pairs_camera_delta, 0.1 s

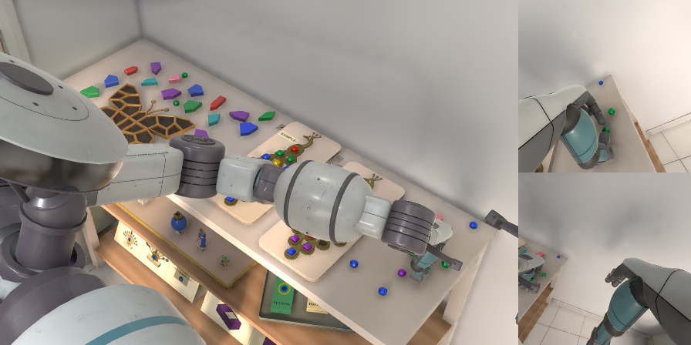R 460 186 983, 1 72 69, 77 -45 45, 119, tips 21 -14 152, 30 130 154, 6 130 155. L 355 202 1335, 1 72 69, -58 57 -59, 8, tips 24 -38 133, 27 -77 135, 9 -55 93. Base. Camera 1083, -1 -72 -69

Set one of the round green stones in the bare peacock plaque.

R: position x=+0 y=+0 z=+0 | L: position x=+0 y=+4 z=+3 rotation rx=+0.0 ry=+0.0 rz=-0.1 grip=-4 thumb thumb_x=+0 thumb_y=-2 thumb_z=+0 index index_x=+0 index_y=+5 index_z=+0 middle middle_x=+0 middle_y=+0 middle_z=+0 | base forward=+0 left=+0 turn_left=+0.0
